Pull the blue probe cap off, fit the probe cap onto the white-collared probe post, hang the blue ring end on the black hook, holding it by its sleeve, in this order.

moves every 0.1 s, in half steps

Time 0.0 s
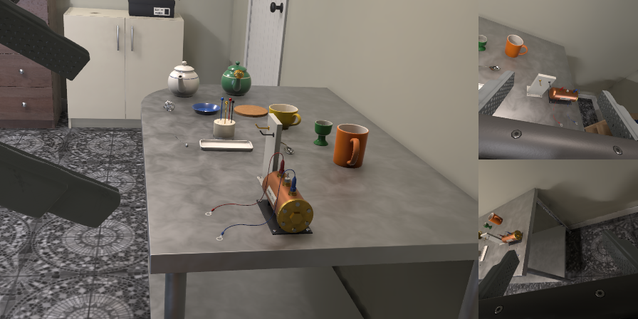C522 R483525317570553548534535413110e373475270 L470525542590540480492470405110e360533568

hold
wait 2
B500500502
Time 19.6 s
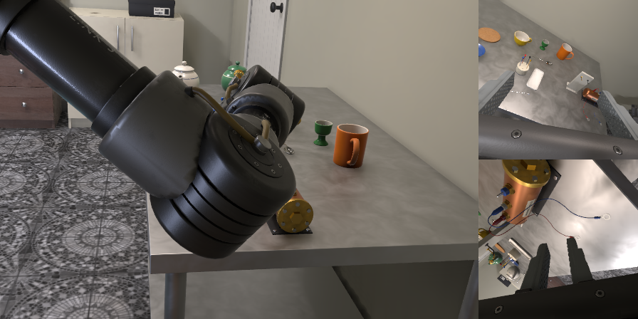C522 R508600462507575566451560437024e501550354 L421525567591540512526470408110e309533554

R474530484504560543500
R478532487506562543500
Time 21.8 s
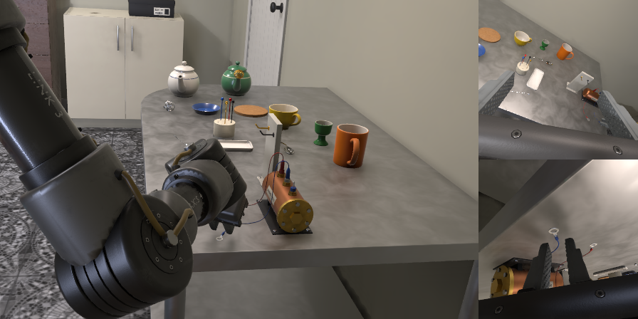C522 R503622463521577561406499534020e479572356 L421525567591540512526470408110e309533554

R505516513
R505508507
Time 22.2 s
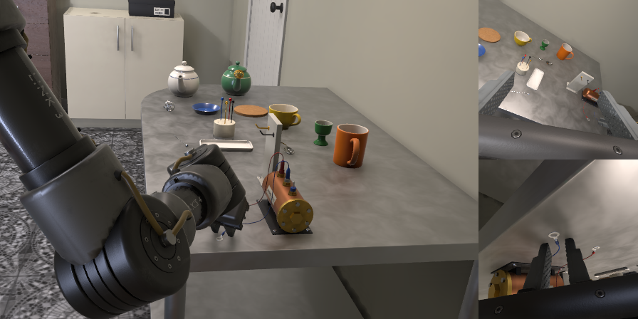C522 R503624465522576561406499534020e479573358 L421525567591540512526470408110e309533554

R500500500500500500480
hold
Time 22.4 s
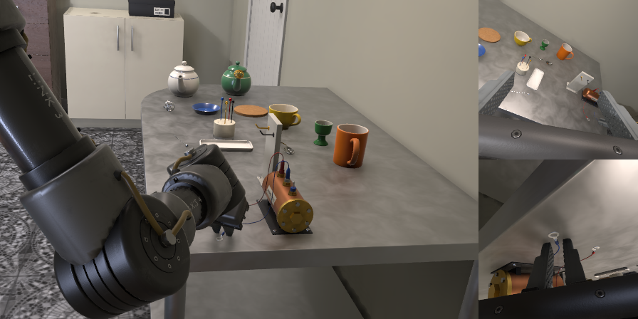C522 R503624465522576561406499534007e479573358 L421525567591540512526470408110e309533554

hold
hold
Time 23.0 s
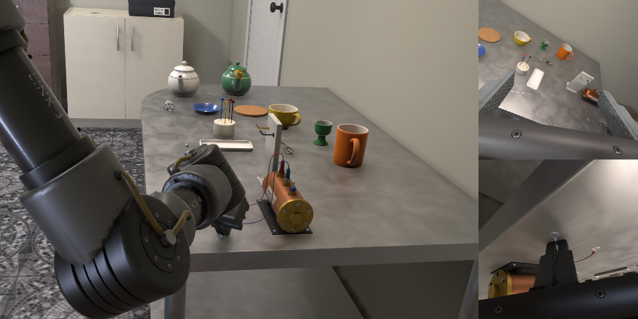C522 R503624465522576561406499534003e479573358 L421525567591540512526470408110e309533554

hold
hold
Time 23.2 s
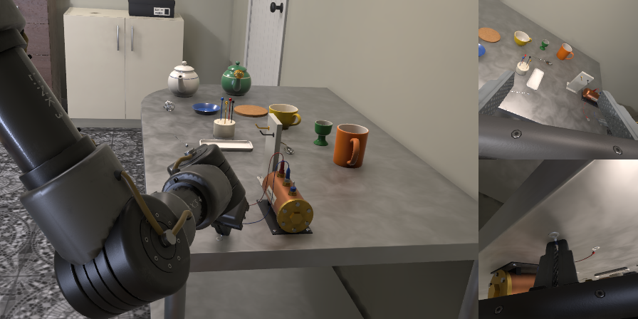C522 R503624465522576561406499534003e479573358 L421525567591540512526470408110e309533554

R498486501499498498500
R499470503498494494500
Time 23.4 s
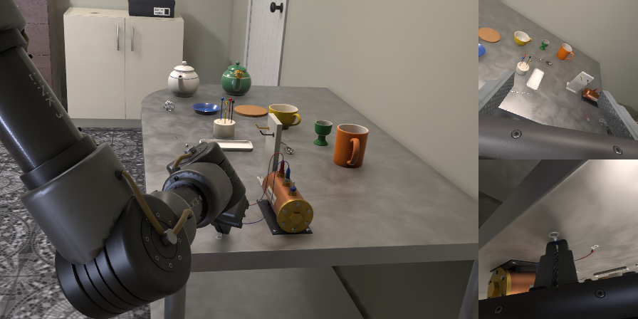C522 R503622465522576561406500533003e479572358 L421525567591540512526470408110e309533554

R500456511493482483500
R501450519488470475500
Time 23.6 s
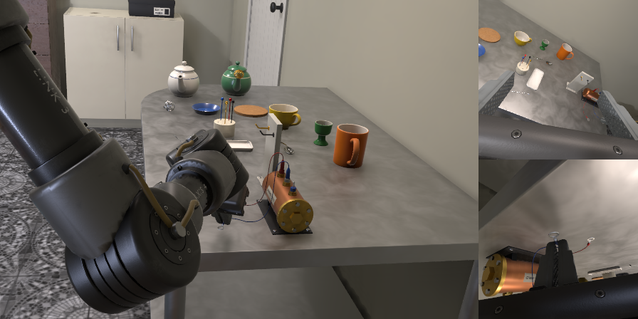C522 R503617466523576560404508526003e481571358 L421525567591540512526470408110e309533554

R502444533484460465500
R501442545483454462500
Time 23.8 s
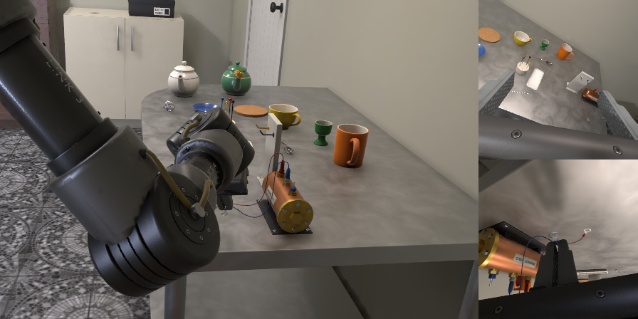C522 R503612470524577559403522510003e485568362 L421525567591540512526470408110e309533554

R502444559482452460500e552458572
R502446570481452462500
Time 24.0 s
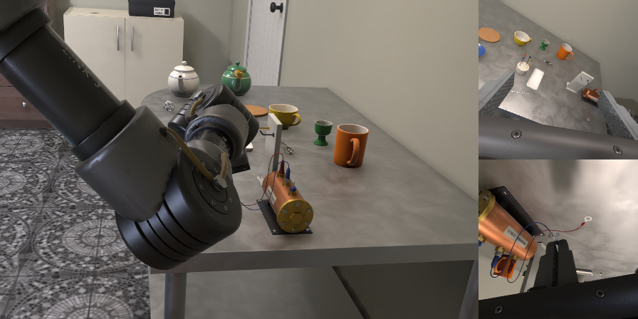C522 R504606476524577559407536492003e490564369 L421525567591540512526470408110e309533554

R503448578480450461500
R503452585480452461500
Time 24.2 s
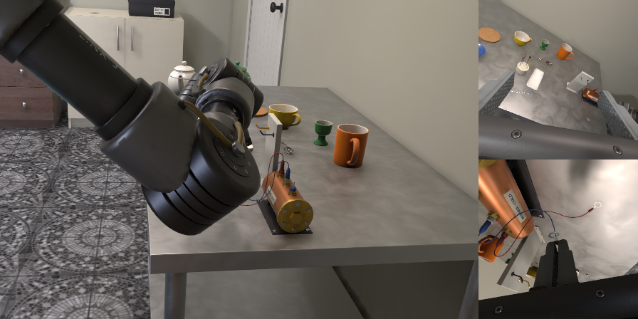C522 R504601485525578558416547473003e495559379 L421525567591540512526470408110e309533554

R507458588481452462500
R509460589481452462500
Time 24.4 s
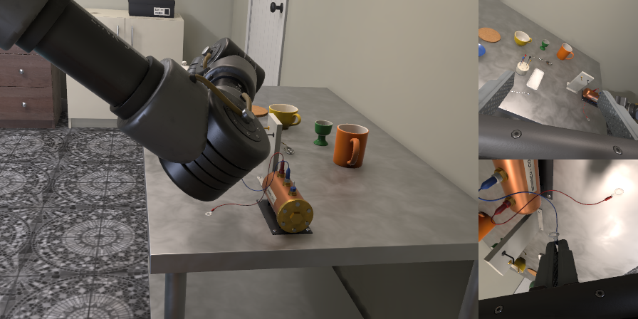C522 R505597494526578557429555456003e498554389 L421525567591540512526470408110e309533554

R513466587480450461500
R515474582480452461500
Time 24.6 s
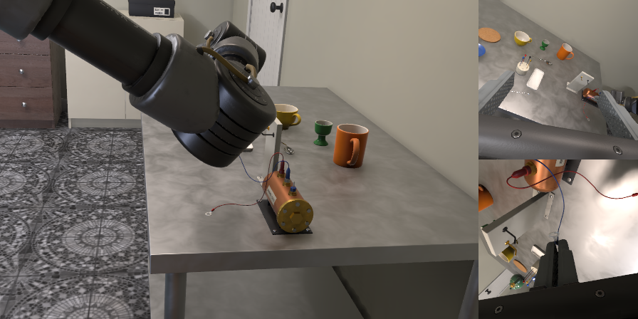C522 R506594503527579556447560441003e499547399 L421525567591540512526470408110e309533554

R518482572481452462500
R522488562482452464500
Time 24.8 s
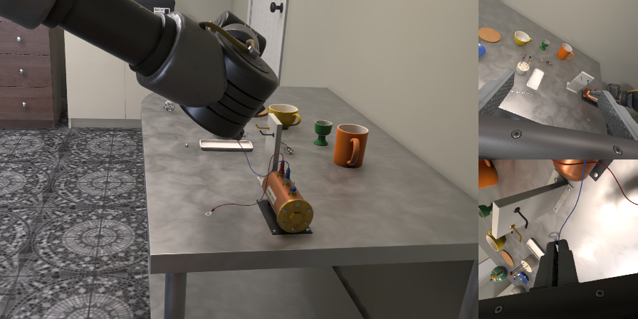C522 R508592510528579555466561429003e500541407 L421525567591540512526470408110e309533554

R525496548482454464500
R527502535483458468500
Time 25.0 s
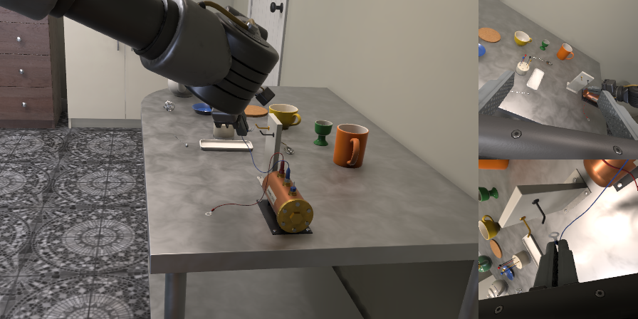C522 R511592515529579554486559421003e500535413 L421525567591540512526470408110e309533554

R520504522487468477500
R514502514492478484500
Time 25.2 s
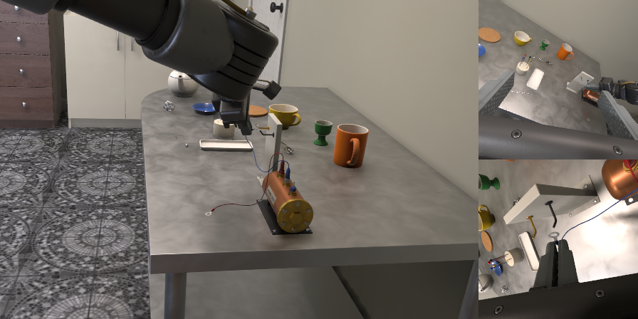C522 R513592517529579554499556417003e500532416 L421525567591540512526470408110e309533554

hold
hold
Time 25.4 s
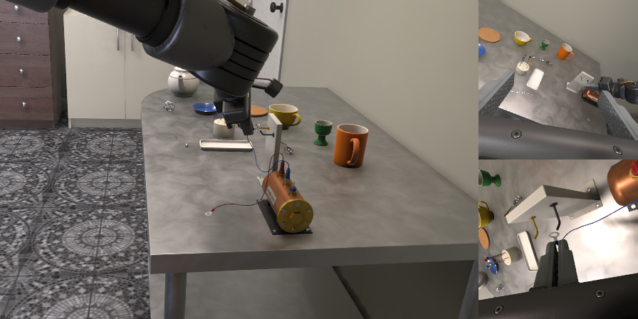C522 R513592518529579554503556417003e500531417 L421525567591540512526470408110e309533554

hold
hold
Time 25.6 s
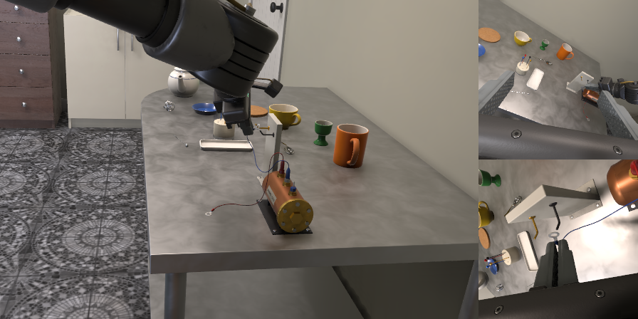C522 R513592518529579554502556417003e500531417 L421525567591540512526470408110e309533554

R500500500
hold
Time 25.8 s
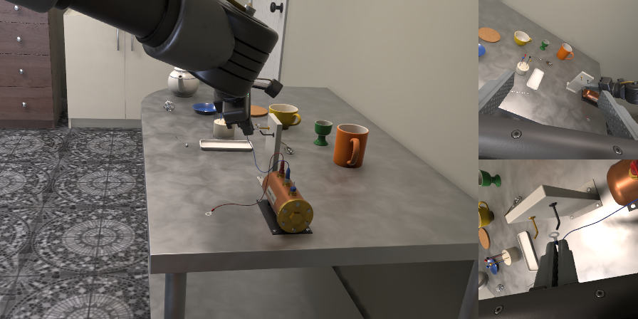C522 R513592518529579554502556417003e500531417 L421525567591540512526470408110e309533554

hold
hold
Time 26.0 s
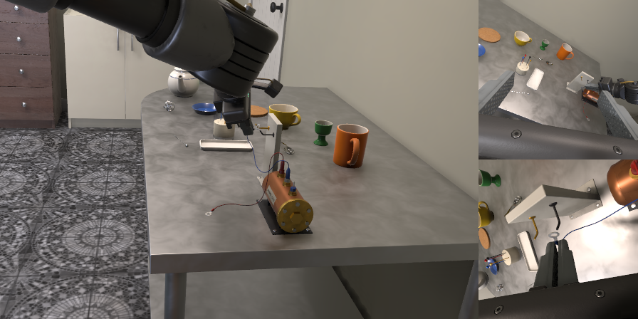C522 R513592518529579554502556417003e500531417 L421525567591540512526470408110e309533554

hold
hold
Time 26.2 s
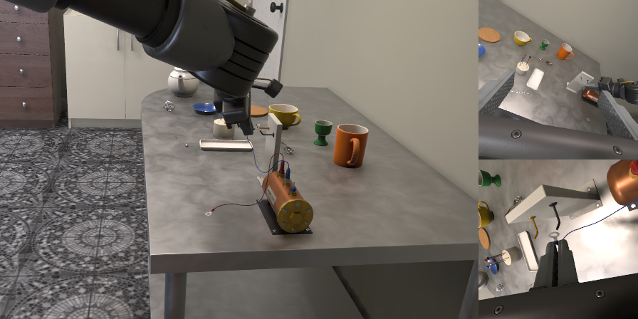C522 R513592518529579554502556417003e500531417 L421525567591540512526470408110e309533554

R503504501
R507510502
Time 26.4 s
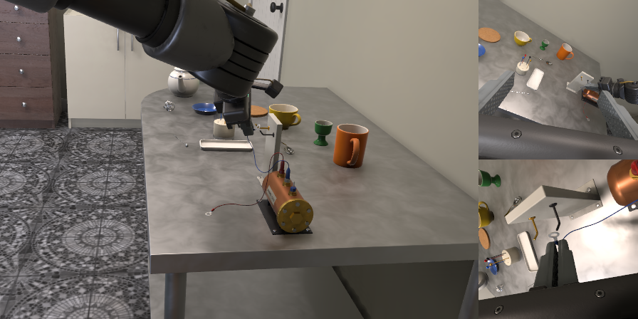C522 R513593518529579554502556417003e500531417 L421525567591540512526470408110e309533554

R509512501
R507512502
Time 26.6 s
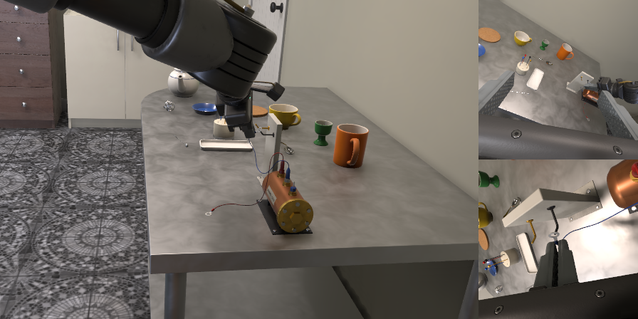C522 R514594518529579554502556417003e499532417 L421525567591540512526470408110e309533554

R509510501
R509510501
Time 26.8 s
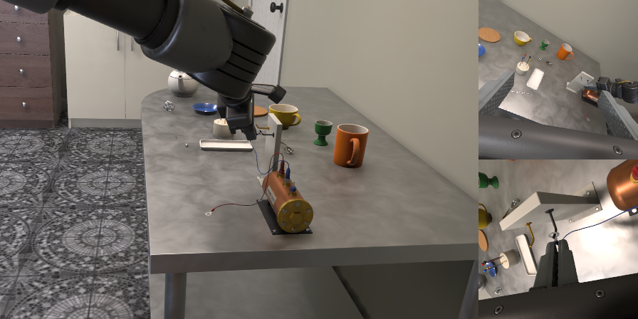C522 R515595518529579554502556417003e499532418 L421525567591540512526470408110e309533554

R509508501
R509508501
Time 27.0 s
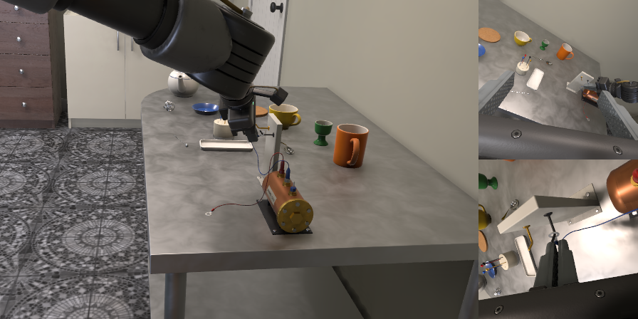C522 R516596518529579554502556417003e499532418 L421525567591540512526470408110e309533554

R509506501
R509502501
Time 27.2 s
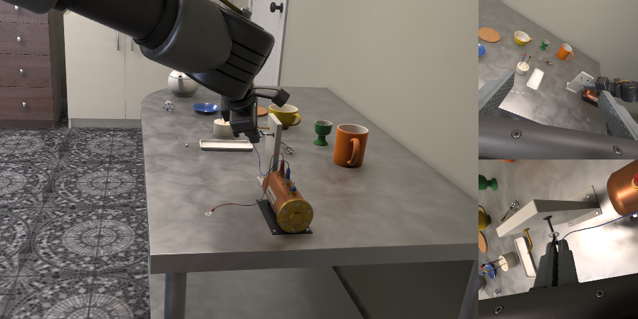C522 R517597518529579554502556417003e499532418 L421525567591540512526470408110e309533554

R507500502
hold
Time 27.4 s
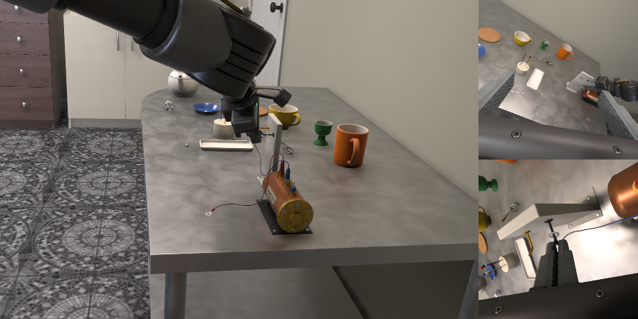C522 R518597519529579554502556417003e499532418 L421525567591540512526470408110e309533554

hold
hold
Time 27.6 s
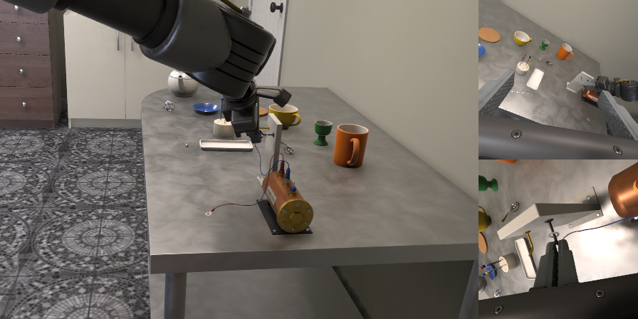C522 R518597519529579554502556417003e499532418 L421525567591540512526470408110e309533554

hold
hold
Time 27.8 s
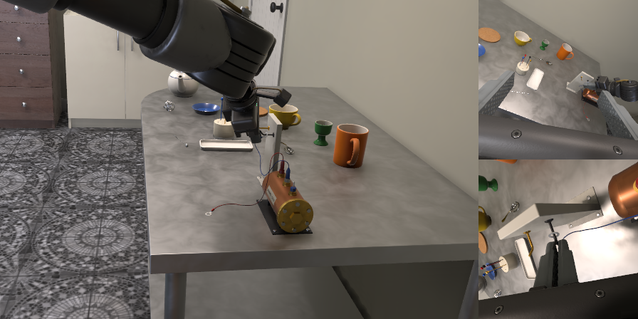C522 R518597519529579554502556417003e499532418 L421525567591540512526470408110e309533554

hold
R499500498500500500517
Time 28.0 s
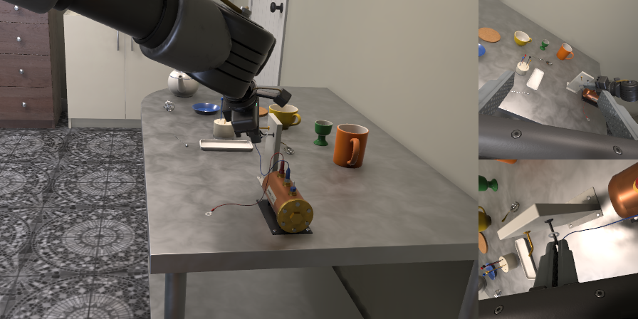C522 R518597519529579554502556417003e499532418 L421525567591540512526470408110e309533554

hold
hold
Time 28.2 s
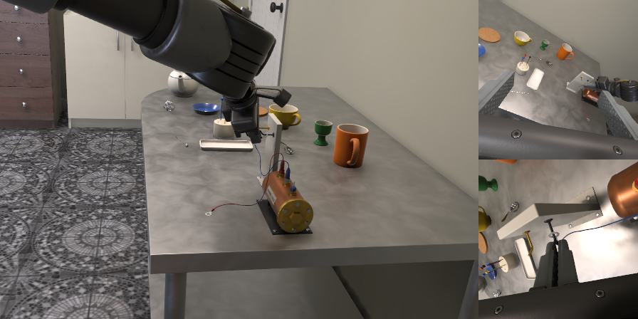C522 R518597518529579554502556417003e499532418 L421525567591540512526470408110e309533554

hold
hold
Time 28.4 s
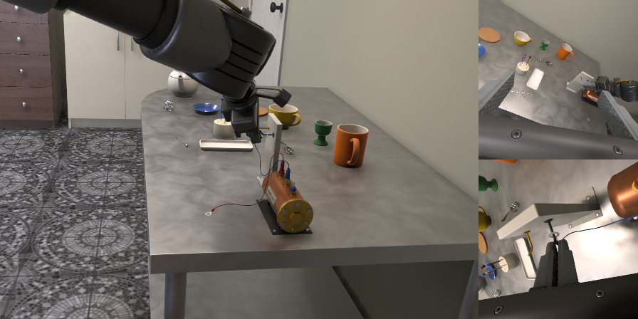C522 R518597518529579554502556417003e499532418 L421525567591540512526470408110e309533554

hold
hold
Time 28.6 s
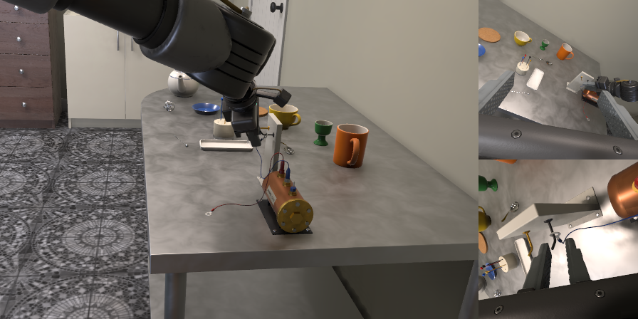C522 R518597518529579554502556417020e499532418 L421525567591540512526470408110e309533554

hold
hold
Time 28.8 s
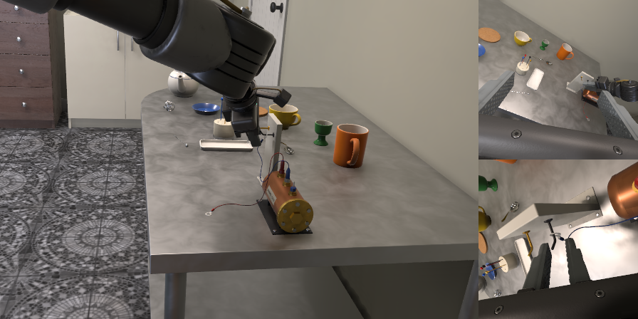C522 R518597518529579554502556417020e499532418 L421525567591540512526470408110e309533554

R496492495
R489482487500500500514
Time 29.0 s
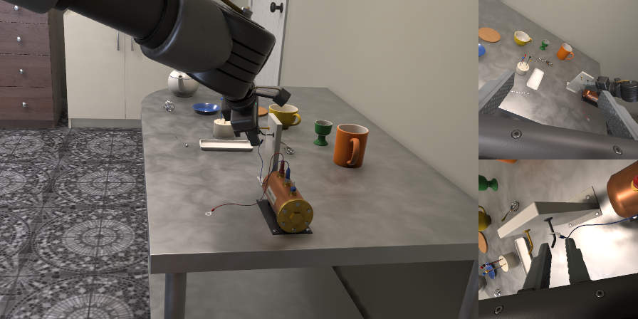C522 R517596518529579554502556417020e499532418 L421525567591540512526470408110e309533554

R483468479
R480460471
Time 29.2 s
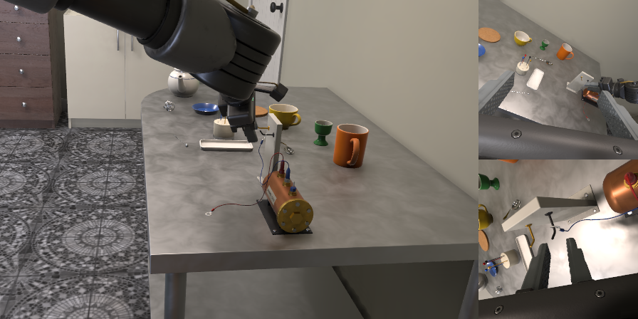C522 R515592515530579554502556417030e501532416 L421525567591540512526470408110e309533554

R481446462
R482438455
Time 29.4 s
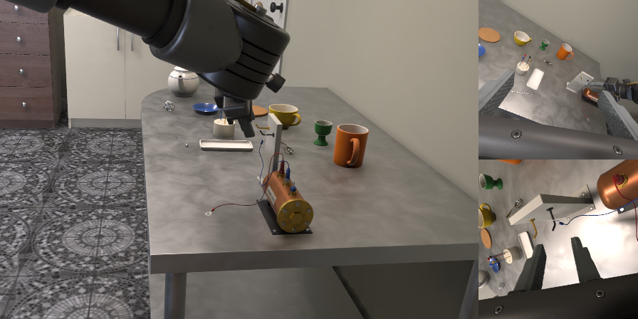C522 R513587511530579554502556417034e503530412 L421525567591540512526470408110e309533554

R487444462
R492460473
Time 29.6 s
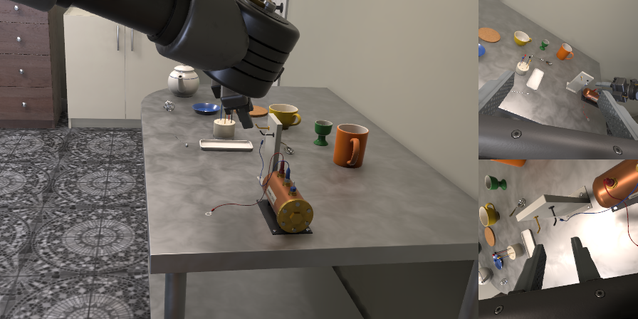C522 R512581508530579554502556417034e505529409 L421525567591540512526470408110e309533554

R497480486
hold
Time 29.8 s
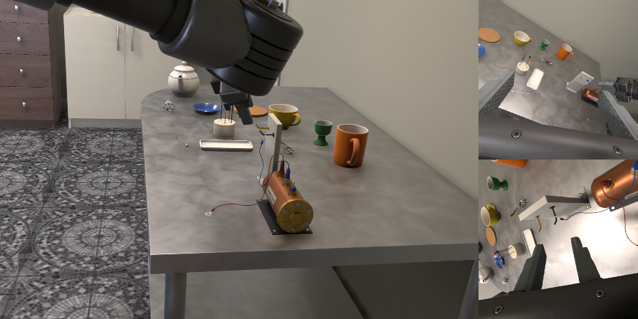C522 R512580507530579554502556417034e506528408 L421525567591540512526470408110e309533554

R499500498
hold
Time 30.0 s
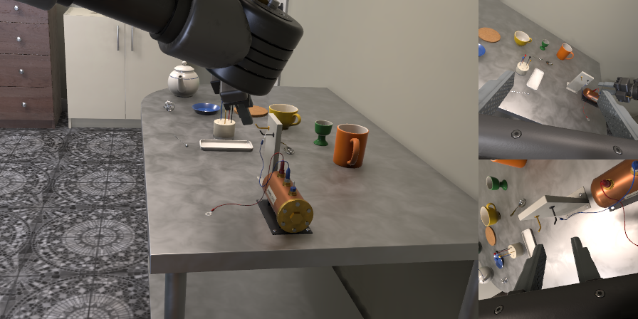C522 R511580506529579554502556417034e506528408 L421525567591540512526470408110e309533554

hold
hold
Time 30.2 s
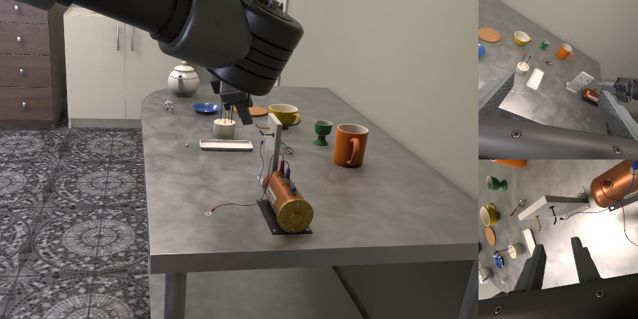C522 R511580506529579554502556417034e506528408 L421525567591540512526470408110e309533554

hold
hold
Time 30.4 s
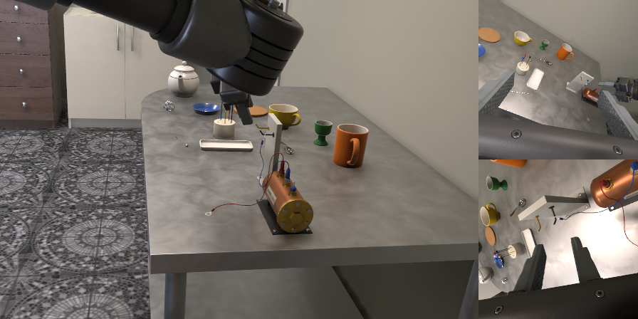C522 R511580506529579554502556417034e506528408 L421525567591540512526470408110e309533554

hold
hold
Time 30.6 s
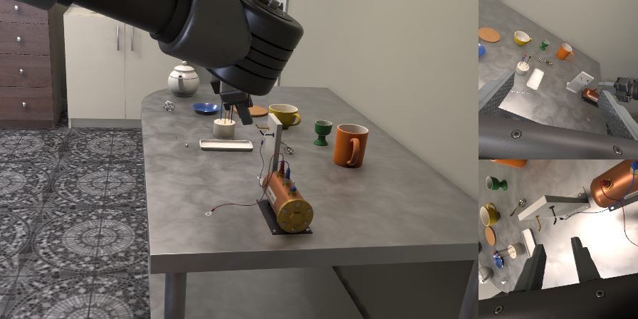C522 R511580506529579554502556417034e506528408 L421525567591540512526470408110e309533554

hold
hold
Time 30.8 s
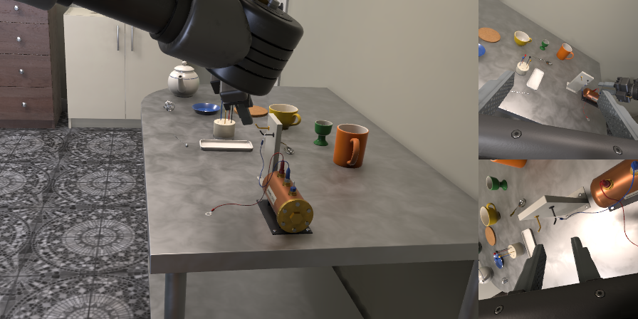C522 R511580506529579554502556417034e506528408 L421525567591540512526470408110e309533554

hold
hold
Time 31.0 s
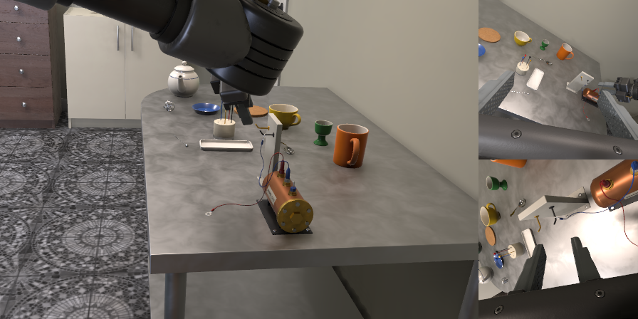C522 R511580506529579554502556417034e506528408 L421525567591540512526470408110e309533554

hold
hold
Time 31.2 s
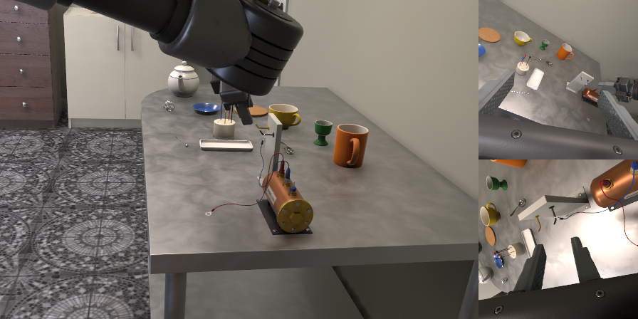C522 R511580506529579554502556417034e506528408 L421525567591540512526470408110e309533554

hold
hold
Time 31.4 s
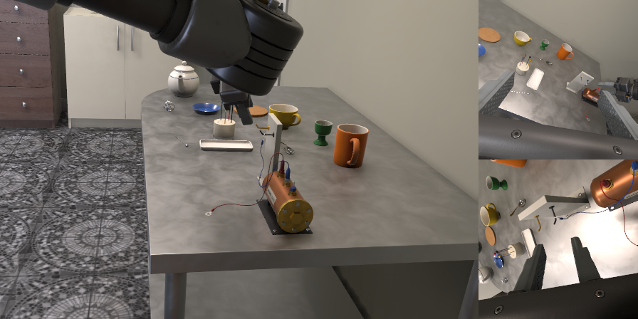C522 R511580506529579554502556417034e506528408 L421525567591540512526470408110e309533554

hold
hold
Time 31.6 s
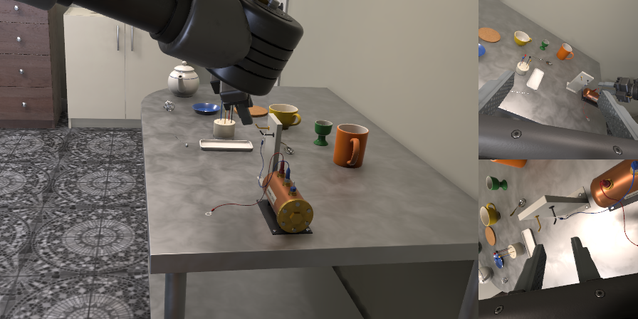C522 R511580506529579554502556417034e506528408 L421525567591540512526470408110e309533554

hold
hold
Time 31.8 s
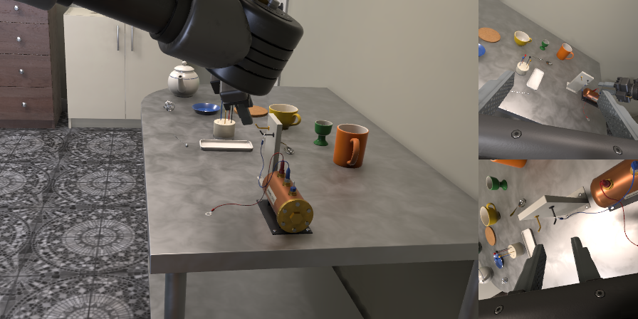C522 R511580506529579554502556417034e506528408 L421525567591540512526470408110e309533554

hold
hold
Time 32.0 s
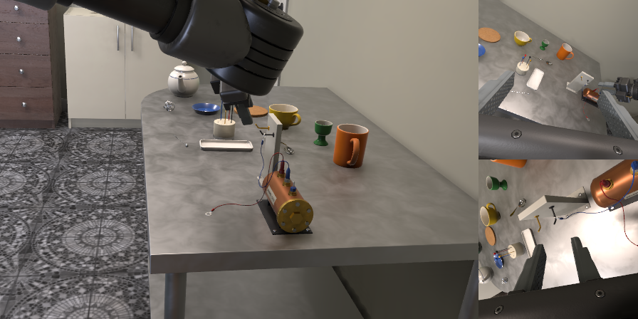C522 R511580506529579554502556417034e506528408 L421525567591540512526470408110e309533554

hold
hold
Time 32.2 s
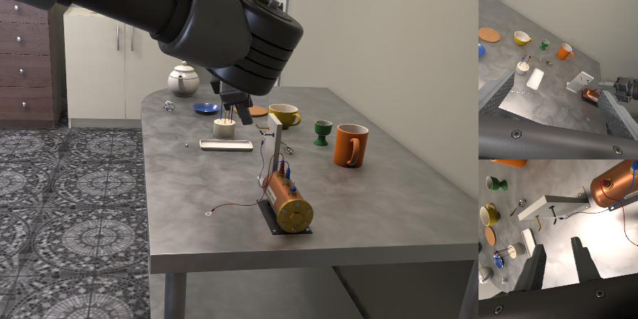C522 R511580506529579554502556417034e506528408 L421525567591540512526470408110e309533554

hold
hold
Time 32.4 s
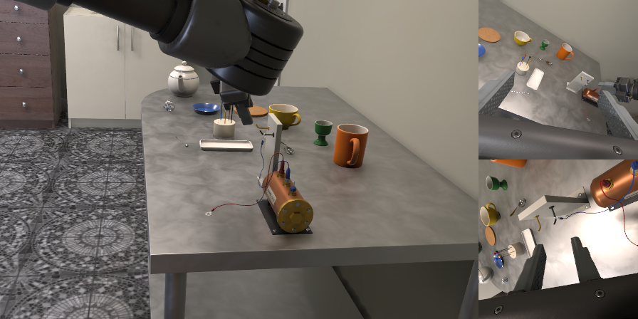C522 R511580506529579554502556417034e506528408 L421525567591540512526470408110e309533554

hold
hold
